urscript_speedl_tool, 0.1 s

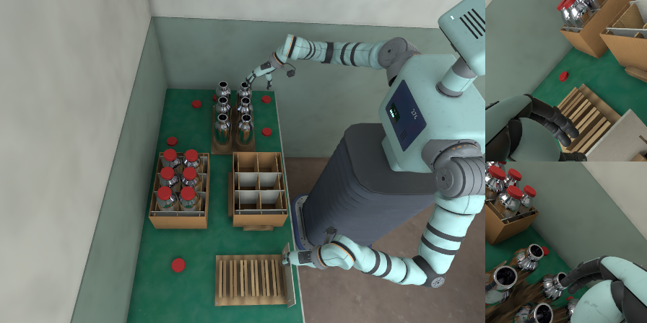R 113 774 856, 0 100 0, -100 0 -2, 60, tips 13 3 105, 20 75 105, 5 76 105. L 219 926 211, 0 100 0, 100 0 2, 16, tips 13 -25 105, 20 -53 105, 6 -53 105. Base. Camera 1086, 5 84 54, 100 -6 0

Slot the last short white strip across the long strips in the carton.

speedl(in_tool([0.000, 0.000, 0.000, 0.00, 0.00, 0.00]), a=5) # right
rq_move(65) # right
set_thumb([0.000, 0.000, 0.000]) # right
set_index([0.000, 0.000, 0.000]) # right
set_middle([0.000, 0.000, 0.000]) # right
speedl(in_tool([-0.006, 0.001, 0.015, 0.00, 0.00, 0.00]), a=5) # left
rq_move(203) # left
set_thumb([0.000, 0.000, 0.000]) # left
set_index([0.000, 0.000, 0.000]) # left
set_middle([0.000, 0.000, 0.000]) # left
set_base([0.000, 0.000, 0.00])
